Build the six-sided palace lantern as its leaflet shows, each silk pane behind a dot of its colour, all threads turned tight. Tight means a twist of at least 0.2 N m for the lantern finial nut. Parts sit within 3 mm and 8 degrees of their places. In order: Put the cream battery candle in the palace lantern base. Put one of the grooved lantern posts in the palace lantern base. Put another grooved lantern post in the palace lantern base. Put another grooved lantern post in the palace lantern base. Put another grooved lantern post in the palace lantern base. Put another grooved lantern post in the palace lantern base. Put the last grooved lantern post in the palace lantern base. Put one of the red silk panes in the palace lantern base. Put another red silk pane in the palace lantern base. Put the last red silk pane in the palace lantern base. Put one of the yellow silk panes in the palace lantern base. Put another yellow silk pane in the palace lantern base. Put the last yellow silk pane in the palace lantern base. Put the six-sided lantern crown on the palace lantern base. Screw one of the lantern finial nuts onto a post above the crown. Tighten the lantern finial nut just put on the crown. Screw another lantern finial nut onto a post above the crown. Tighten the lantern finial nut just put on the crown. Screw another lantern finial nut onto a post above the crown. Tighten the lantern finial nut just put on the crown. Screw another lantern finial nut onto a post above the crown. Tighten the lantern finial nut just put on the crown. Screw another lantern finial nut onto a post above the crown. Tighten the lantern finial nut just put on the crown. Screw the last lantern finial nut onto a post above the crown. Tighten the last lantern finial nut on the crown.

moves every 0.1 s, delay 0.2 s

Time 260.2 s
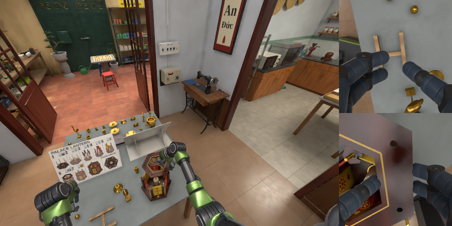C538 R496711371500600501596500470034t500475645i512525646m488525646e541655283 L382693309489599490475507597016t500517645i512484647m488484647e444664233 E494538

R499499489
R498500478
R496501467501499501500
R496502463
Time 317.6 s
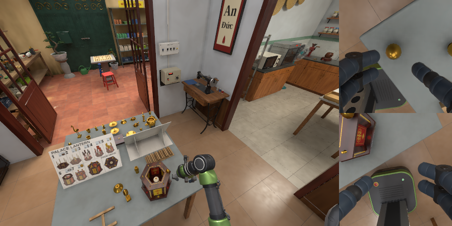C538 R520687338500599517600500502053t500464645i512535646m488534646e553664250 L352744264501600500517499599038t500528645i512473646m488473646e430663235 E494538

hold
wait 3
L502499500
hold
hold
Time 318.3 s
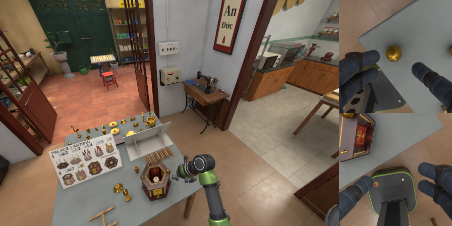C538 R520687338500599517600500502053t500464645i512535646m488534646e553664250 L352745264500600500517500599038t500528645i512473646m488473646e430663235 E494538

hold
L501507498
L501515498499500500500
L501521498
L502522498
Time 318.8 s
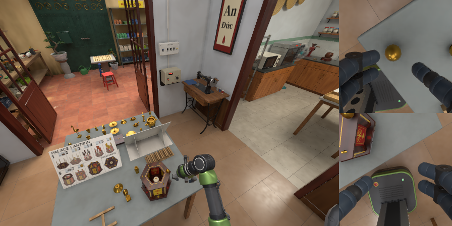C538 R520687338500599517600500502053t500464645i512535646m488534646e553664250 L352745264500600500517500599038t500528645i512473646m488473646e430663235 E494538

L502521498
L501518498
L501511499
hold
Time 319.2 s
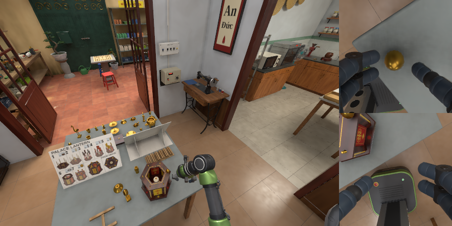C538 R521687338500599517600500502053t500464645i512535646m488534646e554664250 L352754264500600499517500599038t500528645i512473646m488473646e427663235 E494538

hold
hold
Lt500496500i500504500m500504500
hold
Lt500496500i500505500m500504500
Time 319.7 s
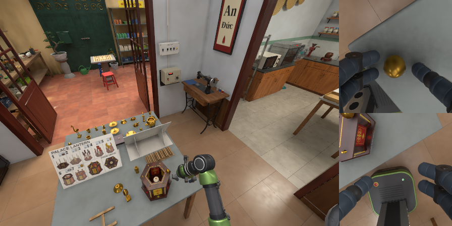C538 R520687338500599517600500502053t500464645i512535646m488534646e553664250 L352756264500600499517501599038t500528645i512474646m488473646e426663235 E494538

Lt500496500i500504500m500504500
Lt500496500i500504500m500504500
Lt500496500i500504500m500504500
Lt500496500i500504500m500504500
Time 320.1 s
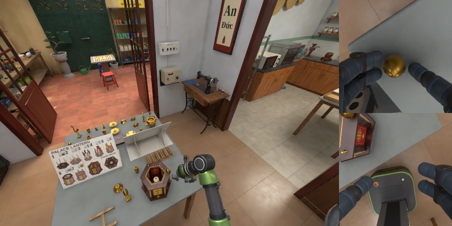C538 R520687338500599517600500502053t500464645i512535646m488534646e553664250 L352756264500600499517500599028t500523645i512478646m488477646e426663235 E494538

Lt500496500i500504500m500504500
Lt500498500i500505500m500504500
Lt500501500i500499500m500504500
Li500499500m500504500
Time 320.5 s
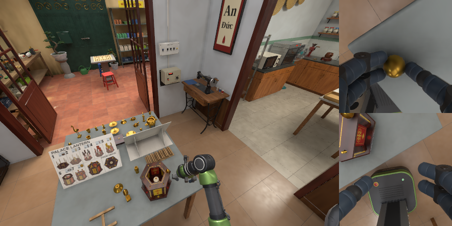C538 R520687338500599517600500502053t500464645i512535646m488534646e553664250 L352756264500600499517500599019t500519645i512482647m488483646e426663235 E494538

Lt500497499i500503499m500501500
Lt500493498i500506499m500502499
hold
Lt500494498m500503498
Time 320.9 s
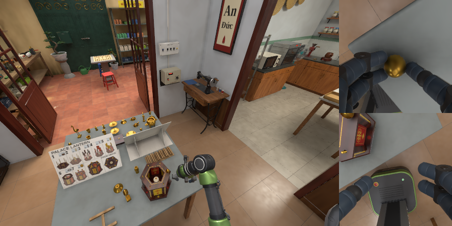C538 R520687338500599517600500502053t500464645i512535646m488534646e553664250 L352756264500600499517500599020t500520645i512482647m488485647e426663235 E494538

Lt500494498i500505498
Lm500504499
Li500506498
hold
